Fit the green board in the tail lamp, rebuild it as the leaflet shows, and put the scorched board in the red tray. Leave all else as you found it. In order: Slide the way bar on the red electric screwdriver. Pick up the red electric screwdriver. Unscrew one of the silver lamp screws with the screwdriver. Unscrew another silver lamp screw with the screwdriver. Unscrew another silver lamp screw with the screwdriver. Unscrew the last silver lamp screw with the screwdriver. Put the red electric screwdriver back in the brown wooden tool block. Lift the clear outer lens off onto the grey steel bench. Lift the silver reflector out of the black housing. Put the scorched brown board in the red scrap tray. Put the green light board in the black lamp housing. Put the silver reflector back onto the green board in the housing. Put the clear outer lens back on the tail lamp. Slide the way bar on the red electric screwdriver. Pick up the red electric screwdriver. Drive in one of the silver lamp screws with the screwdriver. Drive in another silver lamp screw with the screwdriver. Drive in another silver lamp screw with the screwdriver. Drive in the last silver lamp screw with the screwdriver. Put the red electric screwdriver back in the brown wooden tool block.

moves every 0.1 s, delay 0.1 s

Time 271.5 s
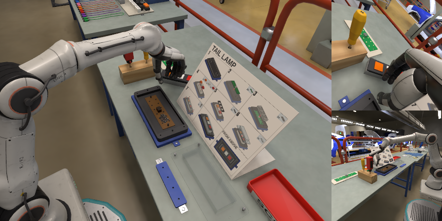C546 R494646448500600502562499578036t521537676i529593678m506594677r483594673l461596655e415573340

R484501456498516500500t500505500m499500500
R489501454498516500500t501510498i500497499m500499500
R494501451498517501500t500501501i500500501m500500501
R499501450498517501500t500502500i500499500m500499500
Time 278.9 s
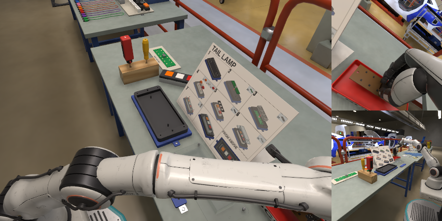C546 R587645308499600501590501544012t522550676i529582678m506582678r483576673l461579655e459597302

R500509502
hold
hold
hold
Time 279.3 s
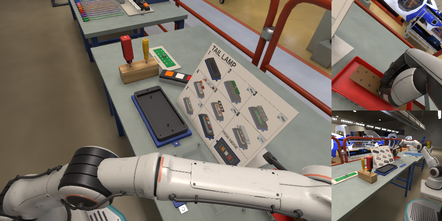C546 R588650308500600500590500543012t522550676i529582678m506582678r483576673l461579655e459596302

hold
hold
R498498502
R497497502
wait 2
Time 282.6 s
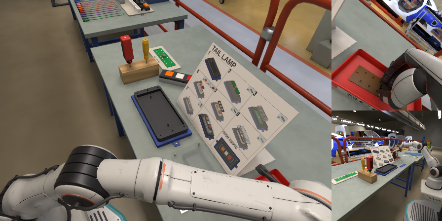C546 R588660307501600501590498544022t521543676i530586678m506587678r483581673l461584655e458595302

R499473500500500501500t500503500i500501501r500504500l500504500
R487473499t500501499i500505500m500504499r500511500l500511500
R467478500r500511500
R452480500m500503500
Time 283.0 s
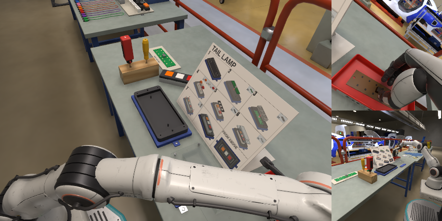C546 R586652307500600501590499544025t521542677i530588678m506589678r483586673l461589655e456594302

R448480499
R451482499
R459485500
R471490501
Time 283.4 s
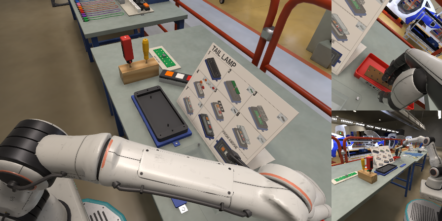C546 R565644307502600501590498544029t521541676i530591678m506592678r483593673l461595655e435577304

R486495500
hold
R500500500
hold
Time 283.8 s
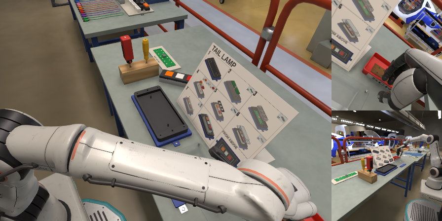C546 R558641306501600501590498544029t521541676i530591678m506592678r483593673l461595655e428573305

B500503500
B502511500
B504523500
B506535500
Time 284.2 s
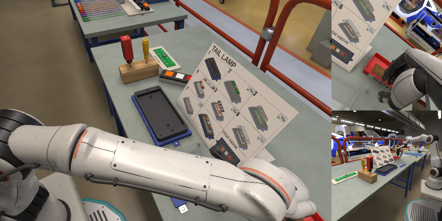C546 R557642308500600502590499544029t521541676i530591678m506592678r483593673l461595655e428574306

B507546500
B508554500
B509560500
B510561500
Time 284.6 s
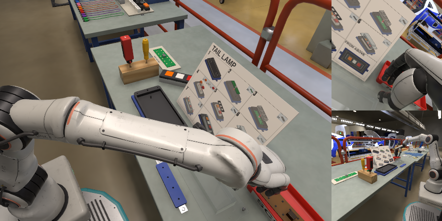C546 R549641326500600502590499544029t521541676i530591678m506592678r483593673l461595655e420573324

B510561500
B509557500
B508550500
B506541500
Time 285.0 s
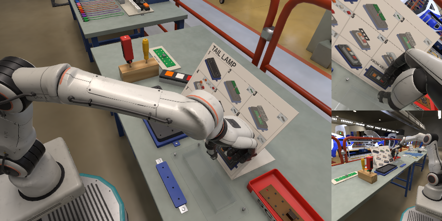C546 R538641350500600501590499544029t521541676i530591678m506592678r483593673l461595655e409574348

B505531500
B503518500
hold
R500499498501500500500
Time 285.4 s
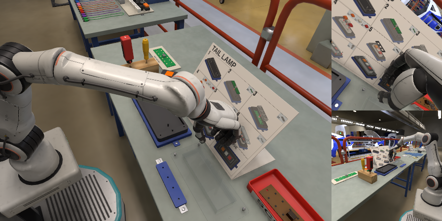C546 R532641364501600501590499544029t521541676i530591678m506592678r483593673l461595655e403573361

hold
hold
R498483503
R496467506
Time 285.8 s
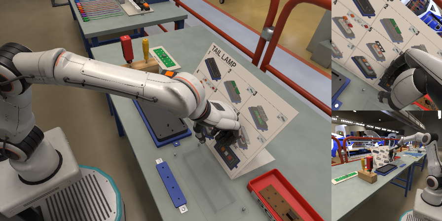C546 R532641363500600502590499544029t521541676i530591678m506592678r483593673l461595655e403574361

R491458517
R486461529
R481472541
R477485547
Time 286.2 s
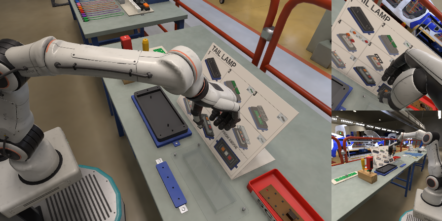C546 R529626370501600502590499544029t521541676i530591678m506592678r483593673l461595655e399572363

R475495551
R475498551
R476499550500500500500
R477499549
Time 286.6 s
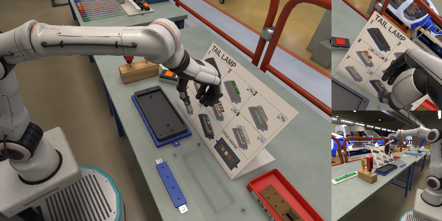C546 R518623392501600501590499544029t521541676i530591678m506592678r483593673l461595655e388568369

R477499550
R477499551
R478499552
R480499551500500501500
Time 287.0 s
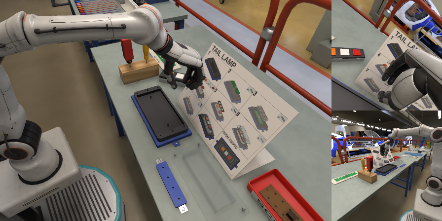C546 R508623414501600501590499543029t521541676i530591678m506592678r483593673l461595655e380566371

R482499552
R484499553
R486500553
R487500553
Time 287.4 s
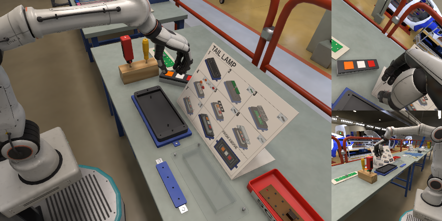C546 R500622437500600500590500543029t521541676i530591678m506592678r483593673l461595655e379566374

R489499554
R491500554
R494500554
R495500555
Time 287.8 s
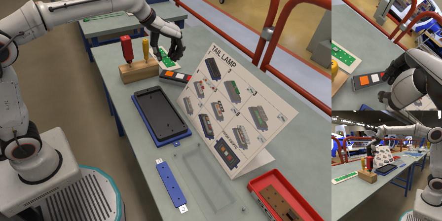C546 R495623460500600500590500543029t521541676i530591678m506592678r483593673l461595655e384568381

R496500554
R497500554
R498499554500500499500
R499500553
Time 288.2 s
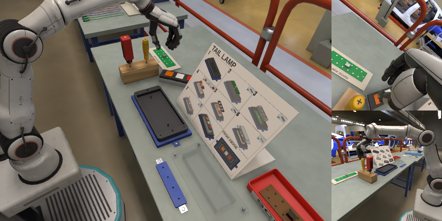C546 R493623485500600500590500543029t521541676i530591678m506592678r483593673l461595655e393574395

R498505554
R499511552501500500500
R499521548
R499531541
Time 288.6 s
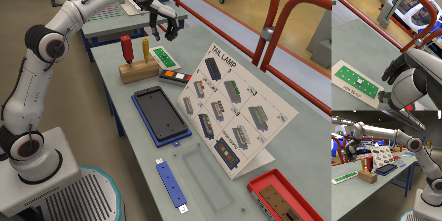C546 R492625509500600499590500543029t521541676i530591678m506592678r483593673l461595655e402586413

R499542531
R500547520
R501542510
R501534503
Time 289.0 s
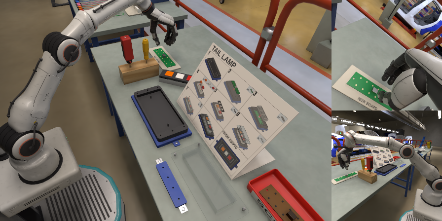C546 R491643524500600499590501543029t521541676i530591678m506592678r483593673l461595655e405596423

R500517499
R500504498
R500498498
hold
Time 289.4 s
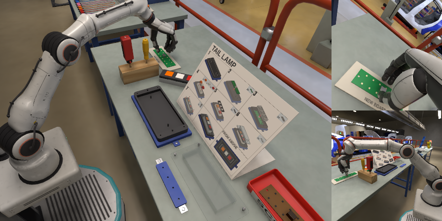C546 R492652525500600499590500543029t521541676i530591678m506592678r483593673l461595655e404595423

hold
hold
R501499497
R501499496
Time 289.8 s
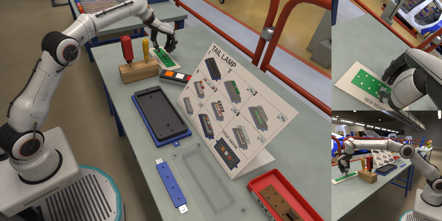C546 R492652525500600500590500543029t521541676i530591678m506592678r483593673l461595655e404595422

hold
R500498498
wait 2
R503499496500501500500
R506500494
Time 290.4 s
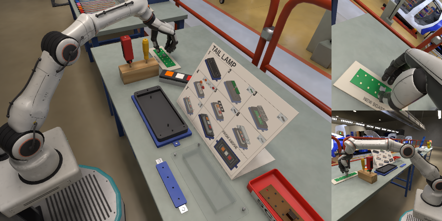C546 R492652525500600500590500543029t521541676i530591678m506592678r483593673l461595655e404595422

R504508495
R501515498501500500500
R499516499
R500510499
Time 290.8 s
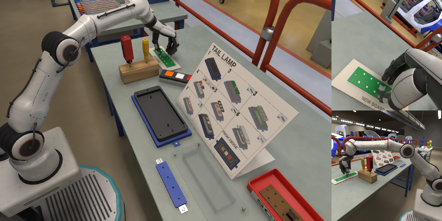C546 R494656523500600500591500542029t521541676i530591678m506592678r483593673l461595655e405595421

R499504499
hold
hold
R500499499t500503501i500499501m500497500r500496500l500498500
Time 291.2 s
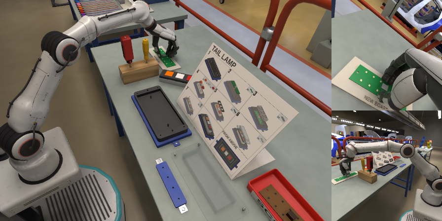C546 R494659524500600500591500542029t521541676i530591678m506592678r483593673l461595655e405594421

Rt500505501i500497501m500495500r500494500l500495500
Rt500506500i500495500m500495500r500494500
Rt500507500i500493500m500494500r500494500l500495500
Rt500506500i500494500m500495500r500494500l500496500
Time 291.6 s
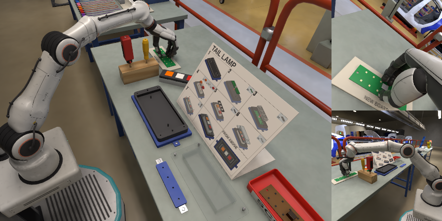C546 R494659524500600500591500542021t521546677i530588678m506587678r483587673l461591655e405594421

Rt500505500i500494500m500494500r500494500l500496500
Rt500502499i500498499m500499499r500494499l500495500
Rt501506498i500496499m500499499l500493500
Rt501511496i499495498m500498498
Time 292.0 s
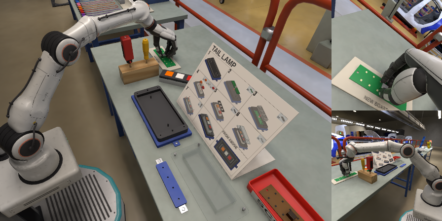C546 R494659524500600500591500542013t521549678i530583679m505583679r483580673l461586655e405594421

Rt501513496i499493498m500497499
hold
Rm501496499
hold
hold
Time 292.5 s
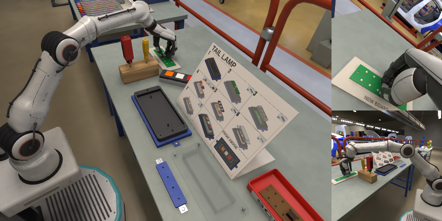C546 R494659524500600500591500542012t521551676i530583678m506583678r483578672l461580655e405594421

R500498498
R500496498
R500490499
R499485499
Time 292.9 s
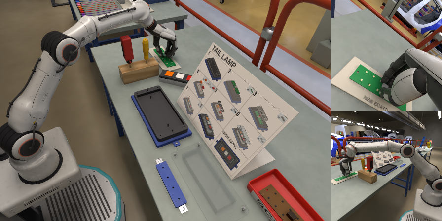C546 R494658523500600500591500542012t521551676i530583678m506584678r483578672l461580655e405594421

R499489499
R500495499
hold
hold
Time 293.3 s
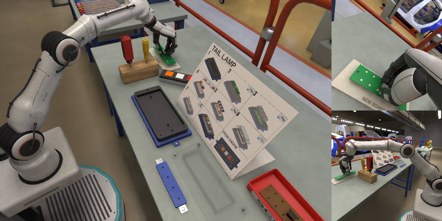C546 R494655524500600500591500542012t521551676i530583678m506584678r483578672l461580655e405594421

R500484497
R500469496
R502455491
R503453486
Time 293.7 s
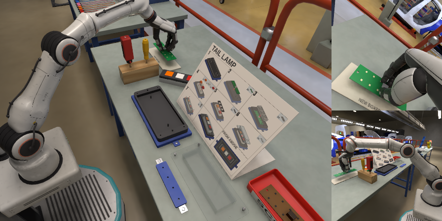C546 R494646523500600500591499542012t521551676i530583678m506584678r483578672l461580655e405594421

R505455477
R507461468
R510471459
R511480453
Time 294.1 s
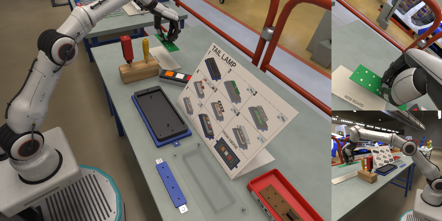C546 R497628512501600501591499542012t521551676i530583678m506584678r483578672l461580655e405591417

R511489449
R510495449
R509498448
R506498447
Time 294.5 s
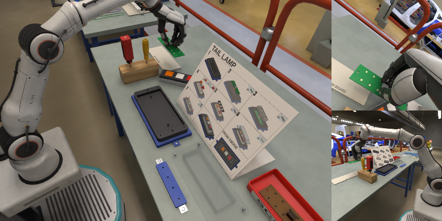C546 R502625490500600501591499542012t521551676i530583678m506584678r483578672l461580655e401580403

R503498447499501499500
R500498448
R497498447
R495498448500500500500
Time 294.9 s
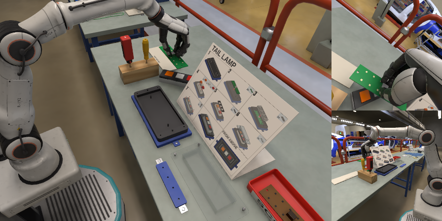C546 R503625467501600501591498542012t521551676i530583678m506584678r483578672l461580655e393572389

R492499448
R489499449
R486498449
R485498450
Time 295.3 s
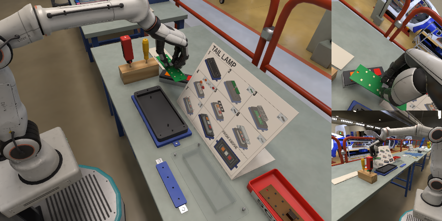C546 R500625445502600501591498542012t521551676i530583678m506584678r483578672l461580655e382567377

R483501451
R482505452499500500500
R482513454t501510497m500495497
R484523460
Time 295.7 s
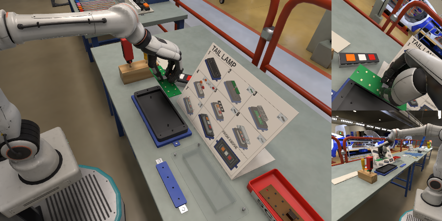C546 R493626424503600502591497542012t521551676i530583678m506584678r483578672l461580655e368565369

R488536469
R492542479
R495539488
R497531494
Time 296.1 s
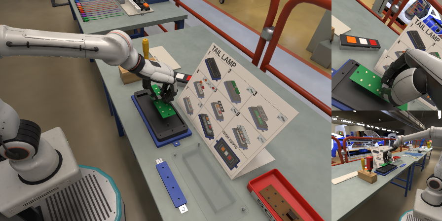C546 R488642412502600501591497542012t521550677i530583678m506583677r483578672l461580655e360565367

R499517498
hold
hold
hold
